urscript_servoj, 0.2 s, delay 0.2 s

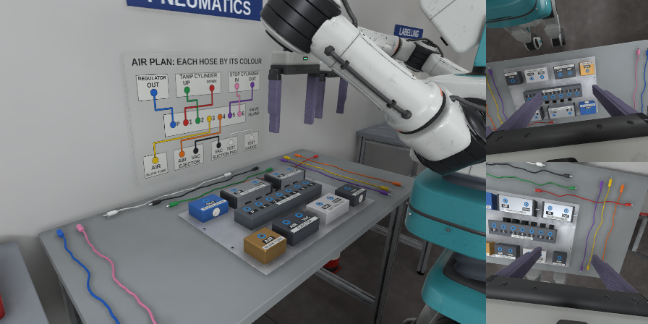R joints 116 27 -92 80 -69 103 -125, 490 -137 281, 0 0 -100, 0 -100 0, 128. L joints 138 43 -110 103 -53 97 -124, 394 199 306, 0 0 -100, 0 100 0, 128. Torso joints 373. Base. Camera -54 798 462, 68 -65 -33, -69 -72 1
servoj([2.0236, 0.4710, -1.6129, 1.3948, -1.1978, 1.7976, -2.1821]) # right
rq_move(0) # right
servoj([2.4165, 0.7418, -1.9200, 1.7949, -0.9304, 1.6883, -2.1575]) # left
rq_move(0) # left
set_torso([0.373])
set_base([0.000, 0.000, 0.0000])

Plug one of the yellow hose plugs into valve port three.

servoj([2.0255, 0.4724, -1.6117, 1.4001, -1.1962, 1.7982, -2.1781]) # right
servoj([2.4192, 0.7443, -1.9191, 1.7992, -0.9289, 1.6892, -2.1554]) # left
set_base([0.097, 0.001, 0.0107])
